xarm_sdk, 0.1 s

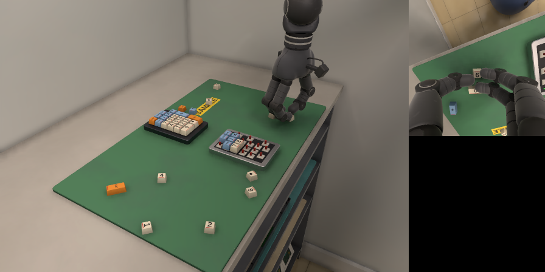R 739 -291 30, 0 0 -100, -8 100 0, 4, tips 0 -16 159, 15 15 161, -15 7 158. Base. Camera 194 257 458, 73 -41 -55, -49 -87 -1
arm.set_servo_cartesian([738.7, -291.4, 30.1, -180.0, -0.2, -175.3])
arm.set_gripper_position(24)
arm.move_thumb(0.0, -15.7, 158.6)
arm.move_index(15.2, 14.9, 161.0)
arm.move_middle(-15.2, 7.3, 158.3)
base.move(0.0, 0.0, 0.0)

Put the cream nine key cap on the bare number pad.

arm.set_servo_cartesian([737.6, -291.0, 56.8, -179.9, -0.3, -175.3])
arm.set_gripper_position(0)
arm.move_thumb(0.0, -10.9, 155.8)
arm.move_index(15.2, 7.7, 157.6)
arm.move_middle(-15.2, 7.0, 158.1)
